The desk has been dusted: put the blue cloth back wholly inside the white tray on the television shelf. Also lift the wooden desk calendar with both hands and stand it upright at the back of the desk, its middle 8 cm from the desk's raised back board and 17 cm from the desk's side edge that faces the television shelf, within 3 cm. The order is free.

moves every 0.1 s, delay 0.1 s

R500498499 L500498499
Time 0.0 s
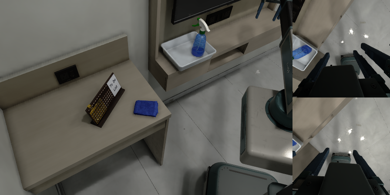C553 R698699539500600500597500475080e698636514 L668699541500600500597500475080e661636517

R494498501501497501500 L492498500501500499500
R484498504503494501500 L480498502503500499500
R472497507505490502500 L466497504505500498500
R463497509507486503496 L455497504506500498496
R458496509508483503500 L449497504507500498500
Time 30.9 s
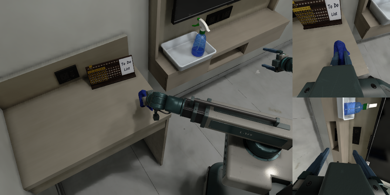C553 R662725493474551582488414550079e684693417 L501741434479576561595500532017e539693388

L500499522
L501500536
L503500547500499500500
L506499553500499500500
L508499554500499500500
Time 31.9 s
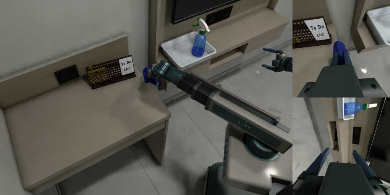C553 R663725493475551582488414550079e684693417 L508742479477577559594501535017e541693426

L526499548500499500500
L528499545
L530499545500499499500
L532499543
L535499542500499500500
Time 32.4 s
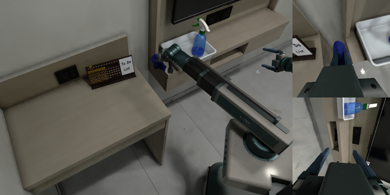C553 R662725493475551582488414550079e684693417 L523742509477578558593500537017e554693454

L537499539500499500500
L538499538
L539499536500499500500
L541500534499499500500
L537499528
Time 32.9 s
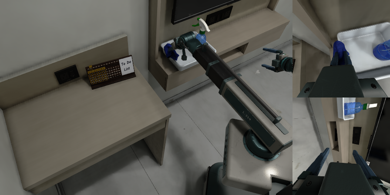C553 R662725493475551582488414550079e684693417 L542743529476579557593501538017e567693471

L531499522
L523499515
L517499510500499499500
L510498505
L504498501
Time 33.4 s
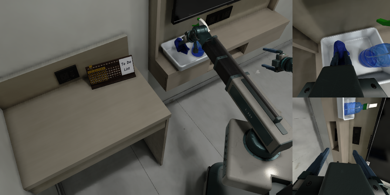C553 R662725493474551582488414550079e684693417 L557743541476580555592501539017e579693482

hold
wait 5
R501500499 L500499499
R501504499e500506500 L500504499e500506500
R501512499e500514500 L500512499e500514500
R500520499e500519501 L500519499e500519501
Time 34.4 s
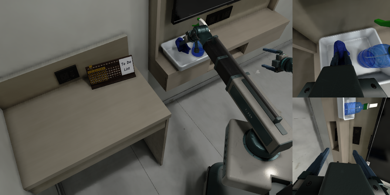C553 R663726493474551582488414550079e684694417 L558744541477580555592500539017e580694483

R500525499e499522502 L500524499e500522502
R500527499e499522502 L501526499e499522503
R501525499e500521502 L501525499e500521502
R501523499e500521501 L501523499e500521501
R500521499e500521500 L500521499e501521500
